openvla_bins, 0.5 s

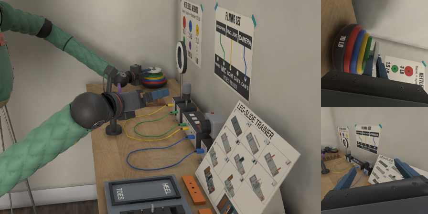R -33 -32 1170, 64 -20 74, 74 -10 -67, 110. L -68 -201 2465, 71 -26 66, -2 -94 -35, 11. Base. Camera 738, -1 -94 -34

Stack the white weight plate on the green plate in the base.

128 128 128 128 128 128 255 127 128 128 128 128 129 51 128 128 128
